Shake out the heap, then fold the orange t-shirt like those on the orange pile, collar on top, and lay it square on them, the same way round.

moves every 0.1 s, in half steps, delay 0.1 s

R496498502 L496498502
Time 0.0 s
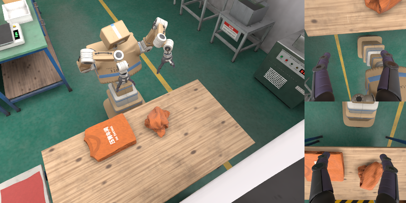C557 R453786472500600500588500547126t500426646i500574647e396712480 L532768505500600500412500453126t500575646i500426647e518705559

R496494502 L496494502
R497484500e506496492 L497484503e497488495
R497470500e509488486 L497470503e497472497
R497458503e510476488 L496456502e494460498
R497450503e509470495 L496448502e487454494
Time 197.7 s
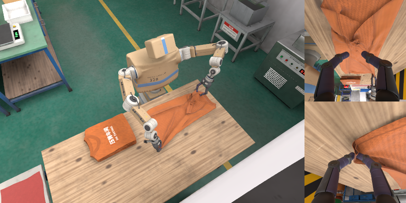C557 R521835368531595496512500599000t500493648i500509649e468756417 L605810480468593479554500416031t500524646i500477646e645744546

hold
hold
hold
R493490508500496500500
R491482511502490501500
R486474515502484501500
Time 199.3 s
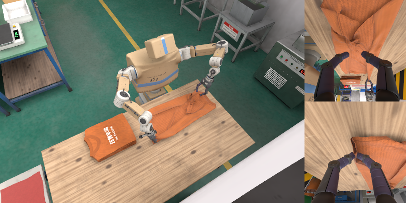C557 R511825382527596507475500597000t500493648i500509649e455745418 L605810480468593480554500416031t500524646i500477646e645744546

R477504535502488501500
R479508534501488503500
R480510533499488502500
R479514531500488500500
R479516532500488500500
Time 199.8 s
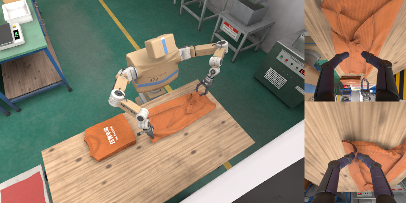C557 R506827391525596509463500593000t500493648i500509649e447743418 L605810480468593480554500416031t500524646i500477646e645744546

R481520531501490503500
R483522527501492503500
R483524527499492502500
R484524523499492502500
R489522519
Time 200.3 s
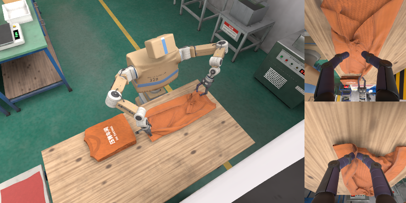C557 R501834398522597511456500590000t500493648i500509649e441745418 L605810480468593480554500416031t500524646i500477646e645744546

R492516514500496500500
R496508507
hold
hold
R499496502
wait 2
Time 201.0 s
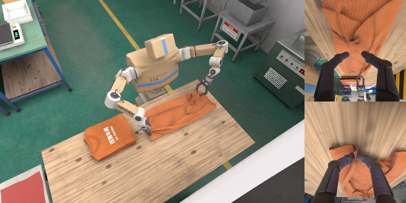C557 R500837400522597512454500589000t500493648i500509649e440747418 L605810480468593480554500416031t500524646i500477646e645744546

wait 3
R496494502499500502500
R491492504
R485490505
R481490505499500502500
R478492505
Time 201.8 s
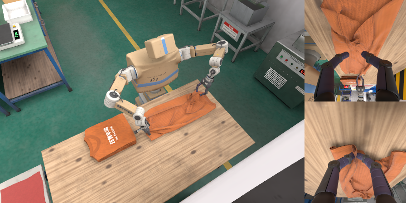C557 R498836401521597511454500589000t500493648i500509649e438747418 L605810480468593480554500416031t500524646i500477646e645744546

R477496503499500502500
R477498500
R478500501e488512500
R492502502e498514496
R508506502
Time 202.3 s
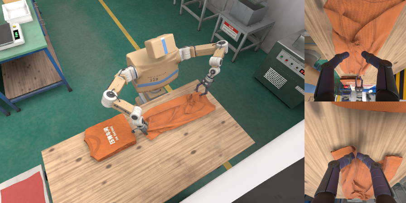C557 R493836401520597511454500589000t500493648i500509649e434747419 L605810480468593480554500416031t500524646i500477646e645745546

R519506504
R520504505
R520502505
R517504506
R516502505
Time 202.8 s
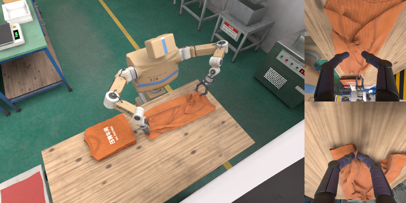C557 R497838401520597511454500589000t500493648i500509649e437749418 L605810480468593480554500416031t500524646i500477646e645744546

R512500503
hold
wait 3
Rt500533477i500453463
Rt500516488i500473482
Rt500494497i500501496
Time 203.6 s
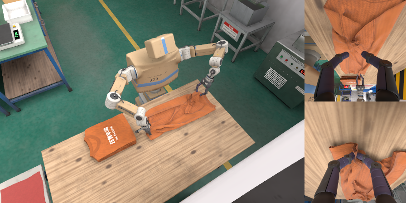C557 R500838402520597511454500589000t500493648i500509649e440749418 L605810480468593480554500416031t500524646i500477646e645744546

Rt500486499i500512499
Rt500485500i500515499
Ri500514501
Rt500497500i500505500
hold
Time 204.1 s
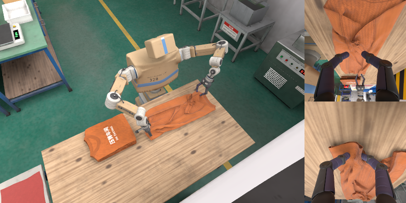C557 R500838402520597511454500589026t500477646i500520646e440749418 L605810480468593480554500416031t500524646i500477646e645744546

hold
Rt500501500
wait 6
R497490505t500495500i500505500 L495494492501494498500t500503500i500497500
R496482511 L491492480502484497500
R492472514 L486488468504474493500t500502500
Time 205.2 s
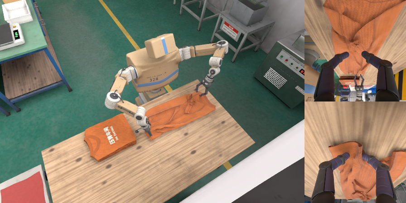C557 R499837402520597511454500589031t500476646i500523646e439749418 L605810478470593479557500418033t500525646i500476646e644744545

R490466517 L482486461507468492500
R490462520499506502500 L480484455507466492500
R492458521500514504500 L481486454506464494500
R497456521500524504500 L481486454508464495500
R502454524501532505500 L480486453509464496500e457466436
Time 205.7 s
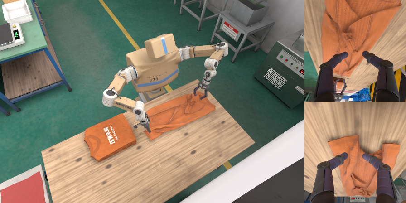C557 R497828407519598508460500592036t500473646i500526646e435744420 L601807467482596478579501438036t500527646i500474646e639738532

R507456527500534507500 L478486452509466496500e451462442
R515456530500534507500 L480484453509466496500e448468443
R520454533500536507500 L477484453509466496500e444472443
R523452535500534507500e530462511 L477486453508466495500e438474444
R527448537499534506500e538450518 L478486452508464495500e432480443
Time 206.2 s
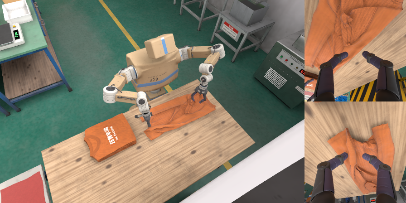C557 R501816414515599502492499600036t500473646i500526646e437738422 L595804453491598483594502467036t500526646i500474646e626729516

R531448537499534506500e541450520 L476486451508466495500e426484444
R537448539501536505500e549452523 L474486450508466498500e417486443
R537450539501534505500e551450528 L476486451508466498500
R533456534500528504500e545458527 L480488460507472497500
R524468526501520503500 L483492474504480498500e439500470
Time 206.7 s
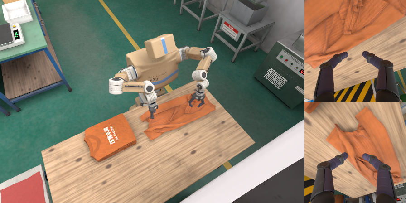C557 R510803423509600497523500597036t500473646i500526646e448724428 L589801440499600490600501498036t500526646i500474646e605725502

R512482514502510501500 L491494488501490498500
R506492506500504500500 L498494496
hold
R501498503
hold
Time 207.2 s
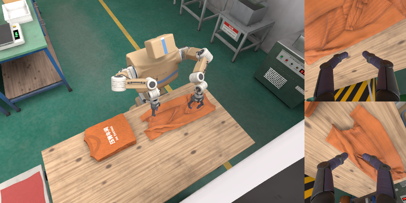C557 R512800425508600497530500595036t500473646i500526646e452721431 L587800436501600492600500505036t500526646i500474646e597724498

hold
L501500505
L503500507
hold
hold
hold
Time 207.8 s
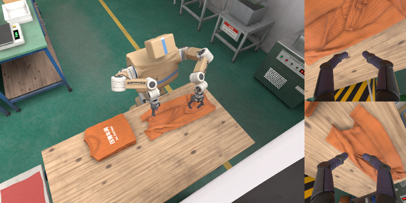C557 R512800425508600497529500596036t500473646i500526646e452721431 L588800437500600492600500504036t500526646i500474646e598724498

B500497500
B498488500
B496475500
B494463500
B493453500
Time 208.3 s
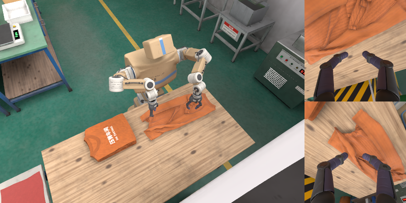C557 R506800423508600497529501596036t500473646i500526646e447721429 L582800435500600491600500504036t500527646i500474646e593724497

B492445500
B491440500
B490440500
B490441499
B492446499
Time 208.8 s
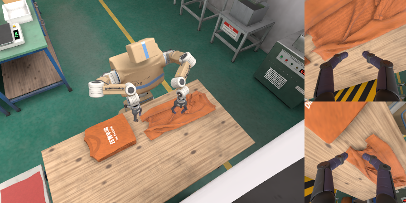C557 R477801413508600497529500596036t500473646i500526646e420721419 L552800425500600492600500504036t500526646i500474646e565724487

B493454500
B495464500
B496476500
B498490500
hold
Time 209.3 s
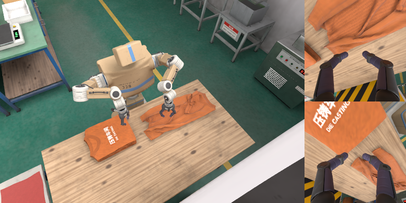C557 R457801406509600497530500596036t500473646i500526646e399721412 L533800418501600492600500504036t500526646i500474646e545724479

hold
hold
hold
hold
hold
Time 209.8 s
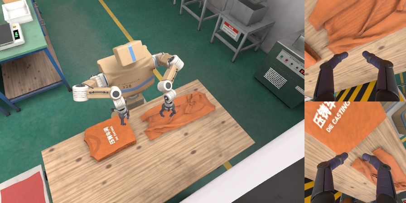C557 R458801406508600497530500596036t500473646i500526646e398721412 L534800418501600492600500504036t500526646i500474646e544724479

hold
R510500515498504499500t500502500i500497500 L493500496497502501500t500498500i500503500
R518504527499506497500t500506499i500491498 L484504488493502500500t500494499i500508498
R531508542499510497500t500503499i500496499 L474510477490502501500t500497499i500504499
R541512553498514496500t500499500i500501500 L468514471486504501500t500501500i500499500
